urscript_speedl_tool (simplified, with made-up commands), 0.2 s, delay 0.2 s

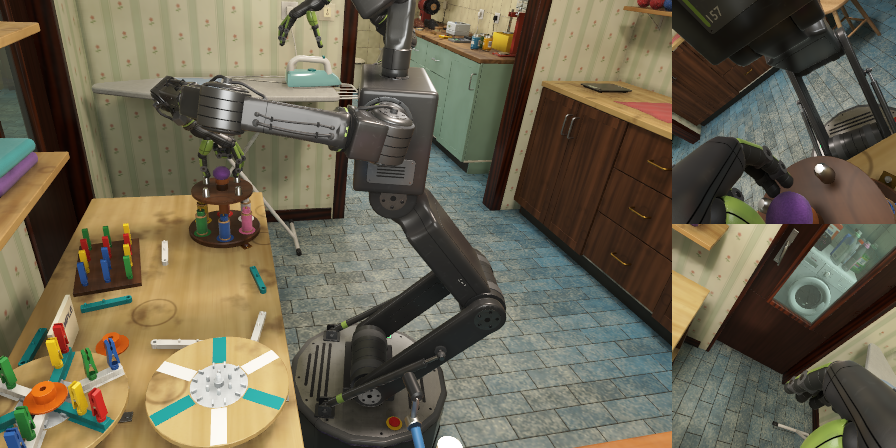R -95 230 1549, 0 100 0, -100 0 6, 96, tips 15 -12 123, 21 106 124, 4 106 125, -13 107 122, -28 104 102. L -264 487 1119, 0 100 -1, -96 0 -29, 54, tips 15 -12 124, 23 -82 125, 6 -81 125, -10 -40 66, -21 -39 59. Base. Camera 1437, 3 49 87, 100 -5 0

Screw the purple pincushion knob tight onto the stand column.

right: speedl(in_tool([0.000, 0.000, 0.000, 0.00, 0.00, 0.00]), a=5)
right: rq_move(0)
right: set_thumb([0.000, 0.000, 0.000])
right: set_index([0.000, 0.000, 0.000])
right: set_middle([0.000, 0.000, 0.000])
right: set_ring([0.000, 0.000, 0.000])
right: set_little([0.000, 0.000, 0.000])
left: speedl(in_tool([-0.002, -0.001, -0.002, -0.01, -0.02, -2.04]), a=5)
left: rq_move(110)
left: set_thumb([0.000, 0.000, 0.000])
left: set_index([0.000, 0.000, 0.000])
left: set_middle([0.000, 0.000, 0.000])
left: set_ring([0.000, 0.000, 0.000])
left: set_little([0.000, 0.000, 0.000])
set_base([0.000, 0.000, 0.00])
